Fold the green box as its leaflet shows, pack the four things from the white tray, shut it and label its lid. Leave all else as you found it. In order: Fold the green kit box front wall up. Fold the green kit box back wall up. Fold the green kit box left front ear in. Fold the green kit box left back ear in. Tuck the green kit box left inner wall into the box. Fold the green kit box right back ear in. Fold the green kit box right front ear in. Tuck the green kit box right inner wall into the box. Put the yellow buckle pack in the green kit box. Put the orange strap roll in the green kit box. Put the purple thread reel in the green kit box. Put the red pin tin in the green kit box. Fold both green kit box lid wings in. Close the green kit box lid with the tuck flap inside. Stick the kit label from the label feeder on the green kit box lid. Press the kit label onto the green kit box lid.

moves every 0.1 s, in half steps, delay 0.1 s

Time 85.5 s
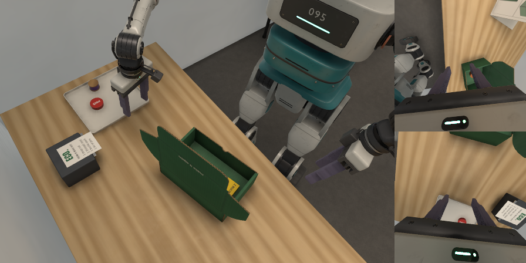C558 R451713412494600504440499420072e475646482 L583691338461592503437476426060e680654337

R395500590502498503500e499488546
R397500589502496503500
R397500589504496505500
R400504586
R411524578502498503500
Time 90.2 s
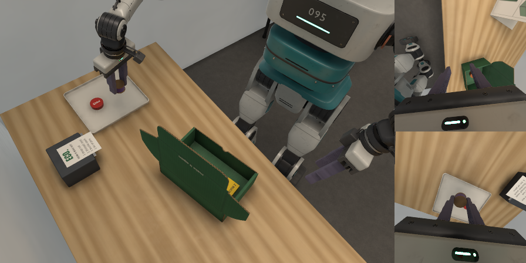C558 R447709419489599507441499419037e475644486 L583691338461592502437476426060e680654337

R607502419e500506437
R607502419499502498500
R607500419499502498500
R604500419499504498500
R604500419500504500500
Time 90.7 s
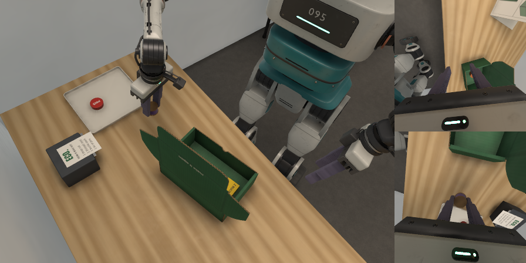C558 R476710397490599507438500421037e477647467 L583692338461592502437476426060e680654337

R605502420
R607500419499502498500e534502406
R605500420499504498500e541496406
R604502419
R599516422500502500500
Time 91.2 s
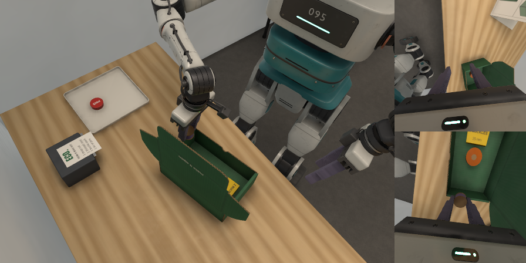C558 R504710375490599508436500423037e488648441 L583692338462592502437476426060e680654337

R589526432
R554520459497502500500
R518506484
hold
hold
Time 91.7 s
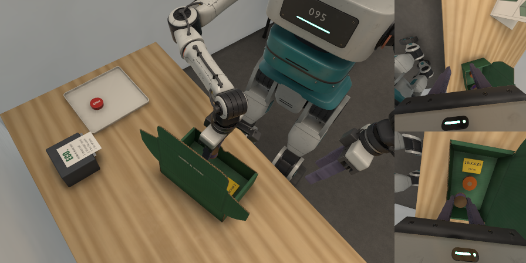C558 R517713365491599508435500424037e496650430 L583691338461592502437476426060e680654337

R495538504
R493576508
R490594510
R490588507
R494564505
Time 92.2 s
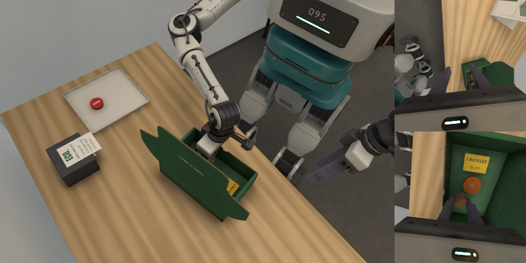C558 R515731367491599508435500424037e497659432 L583692338461592502437476426060e680654337

R497538502500500500512
R498516501
hold
hold
hold
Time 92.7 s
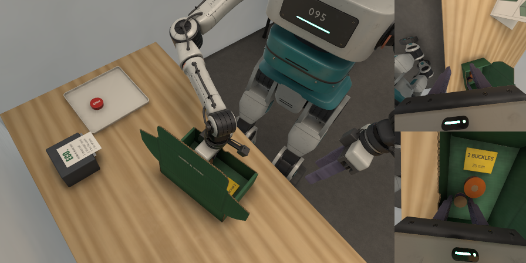C558 R515736367491599508435500424049e497661433 L583692338461592502437476426060e680654337

hold
R500448500e489468498
R496398501
R475390514500498500500
R451414532500496500505
R422450549500494500500
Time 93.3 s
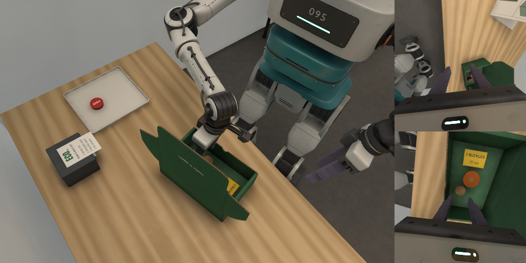C558 R509716370490599507436499423049e491651437 L583692338461592503437476426060e680654337

R402480559502492499515
R396496564502490499500
R394502565503490500510e462490576
R394502565501490502500e468488574
R393500564500490500510e474490575
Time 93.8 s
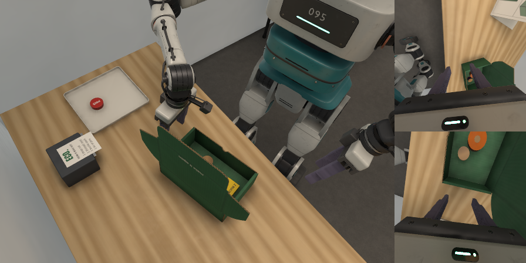C558 R481713387490599507443500418074e480648457 L583692338461592503437476426060e680654337

R393500564500490500500e479488569
R394500563501490502500
R394500563501490502500
R394498563500490500500
R394500565500490500500
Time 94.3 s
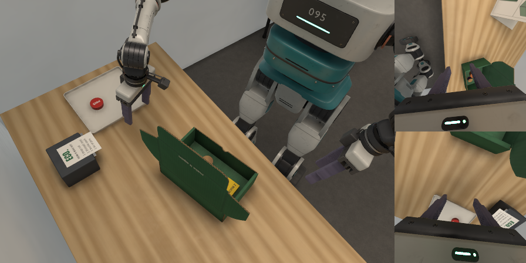C558 R452713404490599506451500413084e476646474 L583692338461592502437476426060e680654337

R394500565500490503500
R394500563500490503500
R396504561501490502500
R408524555500490500500
R428542544500492500500e501506494
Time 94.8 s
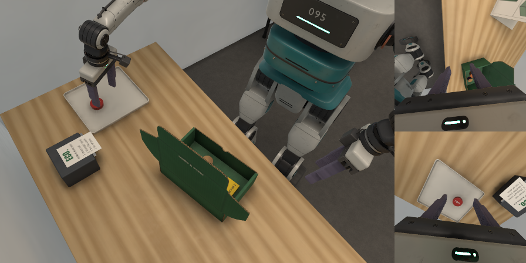C558 R423717423490599505460500408084e475646479 L583692338461592502437476426060e680654337

R457536525
R479516509500498503500
R494506502
hold
hold
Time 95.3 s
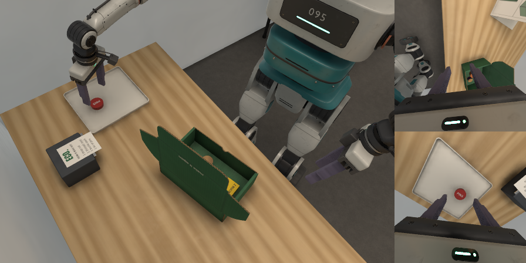C558 R419720425489599504462500408084e475647478 L583692338461592502437476426060e680654337

hold
R495534504500500500493
R489564506
R489564506
R494542502
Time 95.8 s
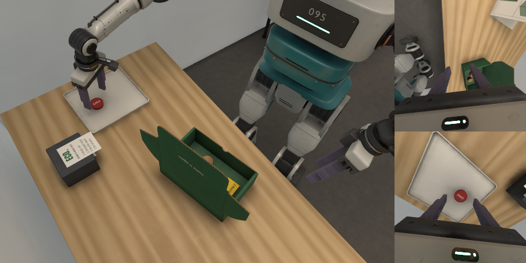C558 R417730426489599505462500408084e476651476 L583692338461592502437476426060e680654337

R496532501
R497532502501500502493
R498520501
R500506500500500500494
hold
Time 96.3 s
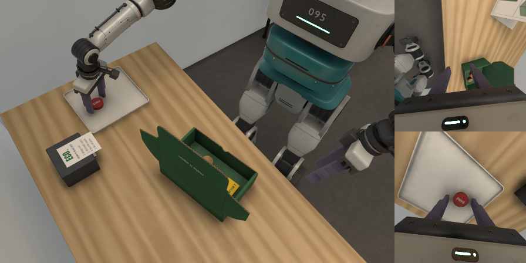C558 R416737426489599505462500408064e477654474 L583692338461592502437476426060e680654337

R500500500500500500493
hold
R500500500500500500493
hold
R500500500500500500493
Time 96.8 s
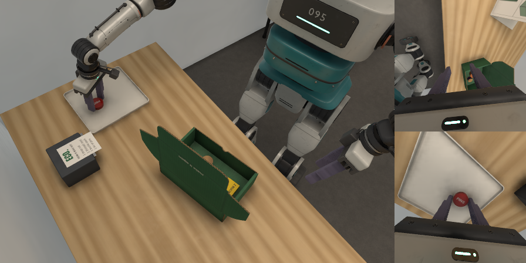C558 R416737426489599505462500408050e477654474 L583692338461592502437476426060e680654337

hold
R500500500500500500493
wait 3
R500444500
R503390498
R519372488
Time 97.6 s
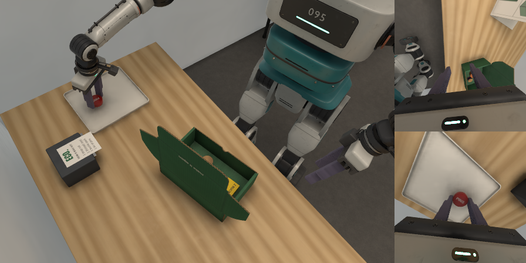C558 R416725426488599504462500408046e476649477 L583692338461592503437476426060e680654337

R539394473500502500500e492454513
R569436452502506499500e497470502
R596474435502510499500e500492490
R610496424499512498500e500504477
R612500423499512498500e503508468
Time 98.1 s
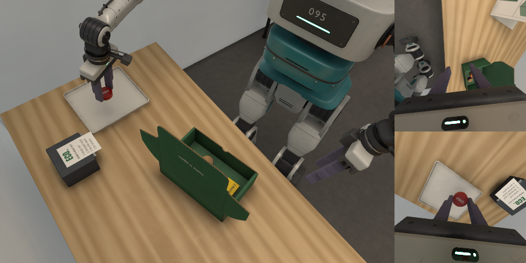C558 R436709412488599505456499410046e475643477 L583692338461592503437476426060e680654337

R612502425500512497500e505508454
R610502424500512497500e508506444
R610500424500512500500e511506442
R610500424500512500500e515504431
R610500424499512498500
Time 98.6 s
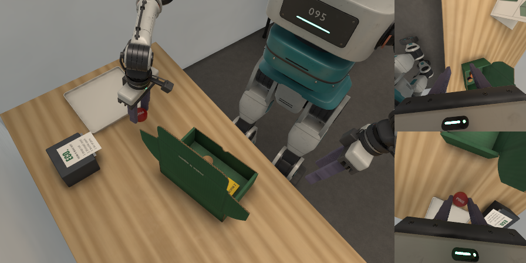C558 R467710392489599507446500416046e478645462 L583692338461592502437476426060e680654337

R610500424499512498500
R609500425499512498500
R609502425500512500500
R606514427500510500500
R593526434500510500500
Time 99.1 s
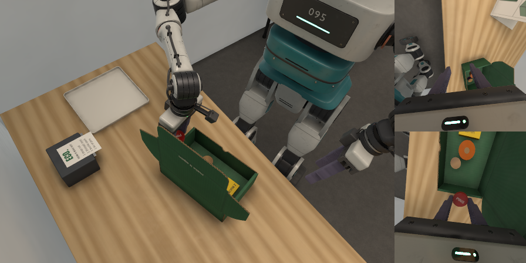C558 R496711371490599508437500422046e488648439 L583692338461592502437476426060e680654337

R555520460e533508457
R519508485e508496491
R500500500
R498498501499500498500
R498506501
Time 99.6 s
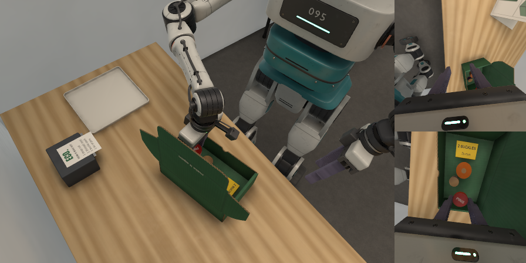C558 R504713366491599508435500424046e492648434 L583692338461592502437476426060e680654337

R495538504
R492574506
R490590507
R490588507
R494564505
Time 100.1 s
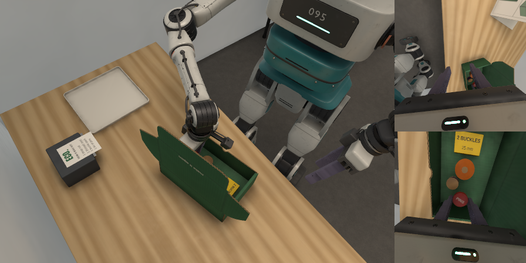C558 R502731368491599508435500424046e493657436 L583692338461592502437476426060e680654337

R497538502500500500514
R498514501
R501504502
R500500500
hold
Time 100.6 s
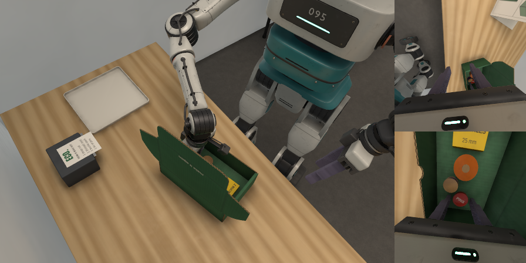C558 R501736368491599508435500424060e494660436 L583692338461592502437476426060e680654337

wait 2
R500440500 L461474479507500502500
R502382499496500498500e474444509 L425450457512502503500
R499364496482498486500e456442541 L408440449517502502500
R499374496468496471492e448464570 L407442450517502502495
R485374494465496471500e455470569 L405444451515502504500
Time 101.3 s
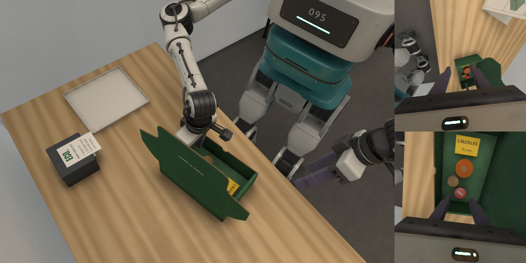C558 R502710367501600495436497423060e486650444 L565680328460590514437483424060e657655330

R473376491473498478482e471466547 L406448449516500505488
R466382485480498480500e484464525 L406458449519500505500
R462390483482498483488e490460513 L408466452519500505490
R465408484486498488500 L420484460519500505500
R472426486487498490500 L433504471519500505500
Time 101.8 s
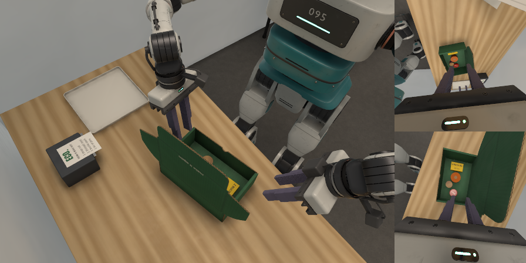C558 R494682364517596476437492423030e481640452 L543670317457585530436495424040e627647329

R476436485488498491500 L442516474518500507500
R471434482488500491485 L449516476515500506500
R461418465482500486500 L469510486508500504500
R454414447473498478485
R464454422467496473500
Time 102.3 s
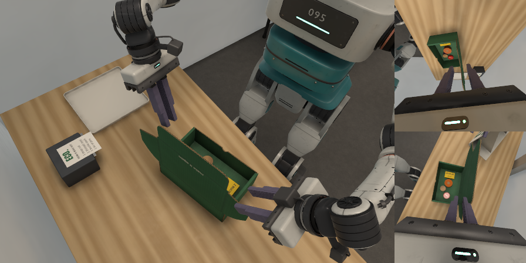C558 R485662357529589463437489424005e483633447 L531672312455579542434503425040e614641333

R478498411465496471500
R486516435477498483500
R491510469490502493500
hold
hold
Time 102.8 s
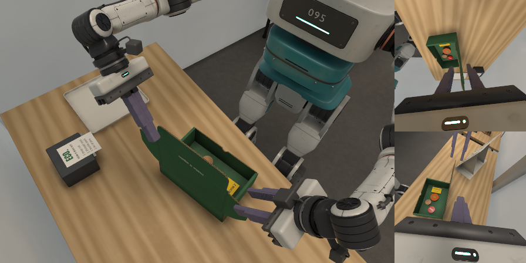C558 R480659343544573448436485425000e488634438 L531673312454579541435502424040e614642333

hold
hold
R502502499 L497504502502500499494
R506510498 L482530516
R509518496 L467556530500500500488
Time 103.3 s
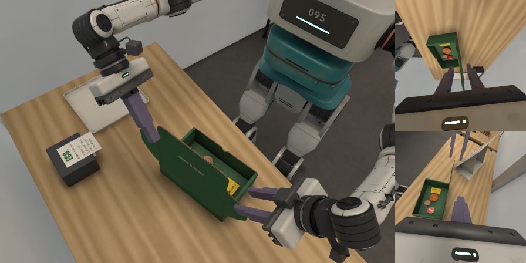C558 R480660342543573448436484425000e488635439 L530673312455579542435503424040e613643333

R509522496 L459570536
R511520494 L459570536500500500489
R512520496 L461570537
R511518494 L464564535
R506512498 L477540523e496516508
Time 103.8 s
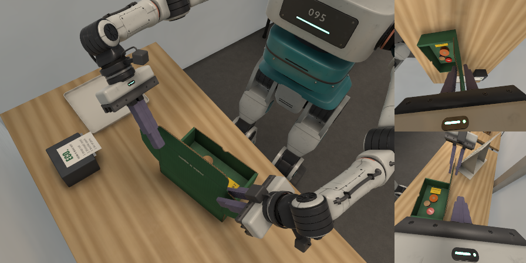C558 R483666341543573448436484425000e487639440 L519694323455579542435503424022e610654337

hold
hold
L502498499500500500478
hold
R500500500 L499500498
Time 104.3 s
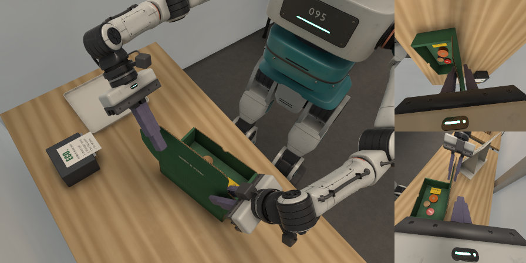C558 R484666341543573448436485425000e487640440 L518695324455579542435503424022e610654337

hold
R504498502
R517494519498500501500 L500500500
R532488539e469520559
R534492542498500501500
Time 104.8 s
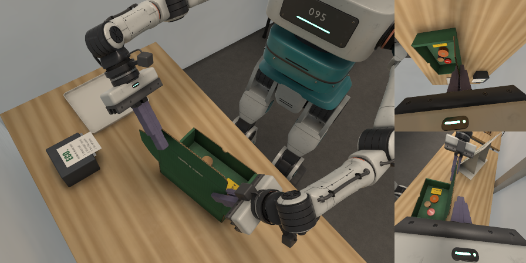C558 R486666344543573447436484425000e483642447 L518695324455579542435503424003e610654337

R532500536498498501500
R530506533498498501500
R530512533498498501500
R526524531498498501500
R523536530498498501500
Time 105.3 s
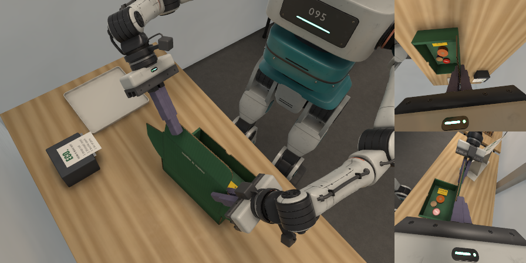C558 R494666353541572445436480426000e479648459 L518695324454579542434501425005e610655337

R518548527501498502500
R514556522502498503500
R506564515
R500564507501500502500
R497558502500500503500
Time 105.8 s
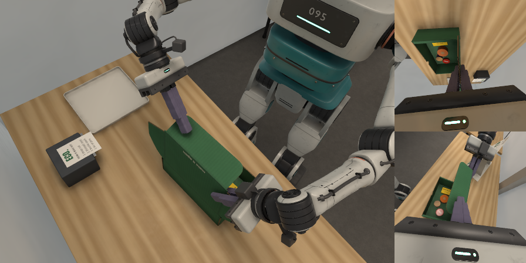C558 R499677358540571443436477426000e479656467 L518695324455579542434502425005e610654337

R494548499
R494536499
hold
hold
hold
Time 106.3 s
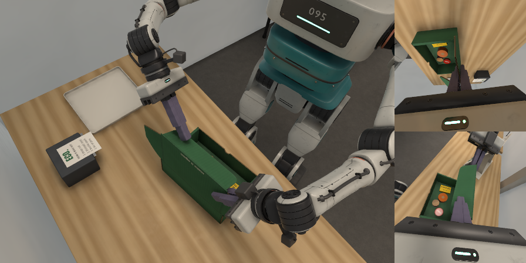C558 R498682357540571442437475427000e479658468 L518695324455579542434502425003e609654337

R479494539514500502500e491476514
R457474573524502502500 L499500496500496500515
R435460577526502501500
R424462562526502501519
R411472535526502501500
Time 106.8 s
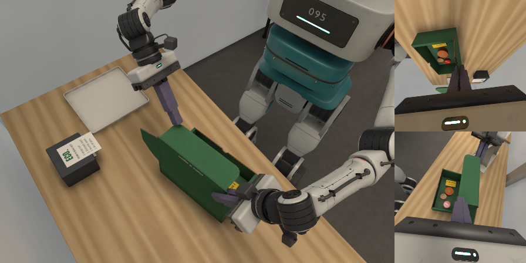C558 R488676371538579453436485424000e477649471 L518695324454579542435502424004e610655337

R406486511526502501530
R422504486521500501500
R443516471517500502500 L500502500
R453522465514502502507
R473536468511502502500 L514498489496500495500
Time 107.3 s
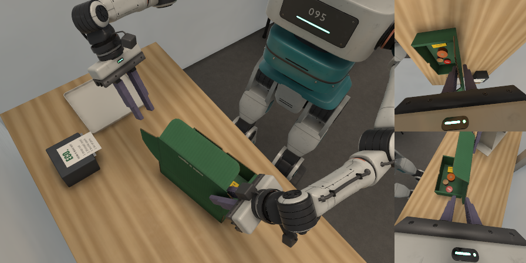C558 R469676370538587468436500423030e481638450 L518695323454579541435502424018e610655337

R505558471505500504490 L537496469490500487500
R525574473 L550492457487500482500
R531578474e500540503 L553492454487500482500
R523556480 L539496465490502487500
R511524492 L519498483495502494500
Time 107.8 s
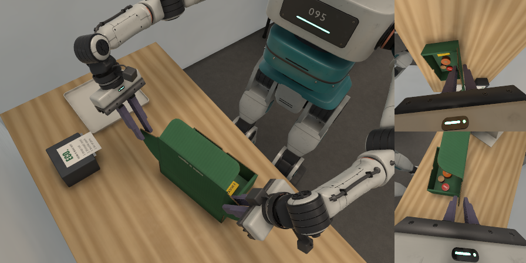C558 R472693363537588472436503424020e484645446 L528694314464587533435503424018e612649335

R502504499
R498500501500502500480 L498500501497500500482
hold
hold
L500500500
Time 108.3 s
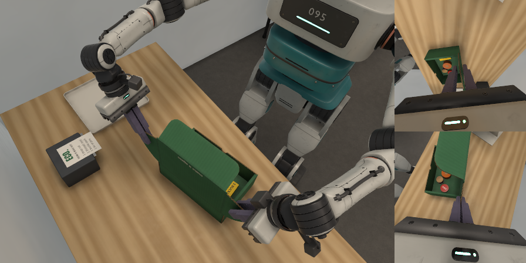C558 R472694362537588471435502424002e484646447 L529694313466588532435502424018e613649334

hold
hold
hold
hold
R504500505500524500500 L503500508500476500500
R510500510500548500500 L508500514500452500500
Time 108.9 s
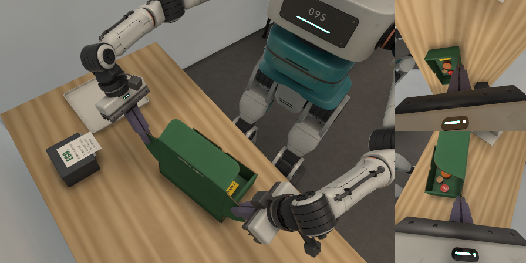C558 R472694362536588470433502426002e482647450 L529694313465588531437502423002e616651334

R517500512500558500500 L510500520500442500500
R517500509502558499500 L509500518502440499500
R518500507502560499500 L505500519502440499500
R519500505502560499500 L502500519502440499500
R521500504502560499500 L500500520502440499500e519506498
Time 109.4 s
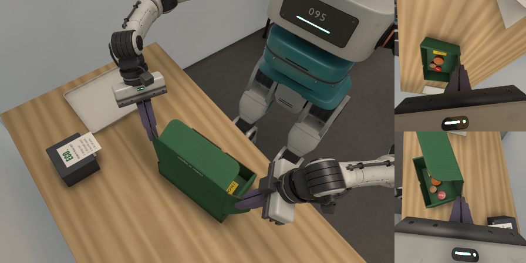C558 R476694365514589456404501471002e478652468 L531694318455589507486501401002e631660331

R521500501502560499500 L499500518500440497500
R520500500502560499500 L497500520500440497500
R519500498502560499500e501490482 L495500519500440497500
R518500494503560500500 L492502519502440499500
R517500492502560499500 L491500517502440499500
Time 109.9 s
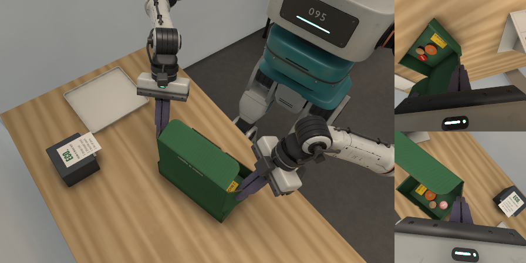C558 R481694365488589456404500527002e478651466 L531693323458589481542501409002e627661332

R518500491502558499500 L489500516500442497500
R517500492500556500500 L488502514499444498500
R517506502489536508500 L499506516490464510500
R519512515479514519500 L513512520479486519500
R523518527469502526500 L523520527469498526500
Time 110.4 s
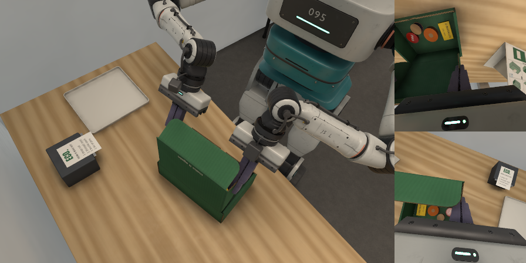C558 R486694364466585461425500566002e480653459 L529694327467586460577500436002e620665336

R523524530466500531500 L526526528465500529500
R523530530463500533500 L526532528461500532500
R523534527463500533500 L525536526460500533500
R521536524464500532500e515554536 L521538524461500532500e547546519
R517532519466500528500e519550528 L517534519466500528500
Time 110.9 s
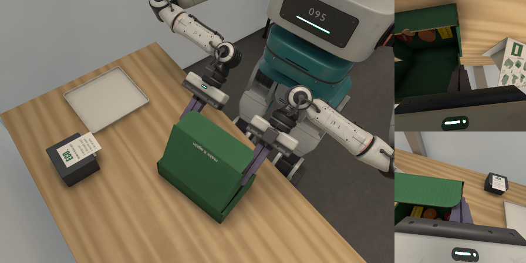C558 R493702372444553436425501566002e482668473 L536701335446553435577501436002e636678339

R510520510479500519500e514532515 L510522513481500517500
hold
L500500500500500500500
L500500500
R500498500
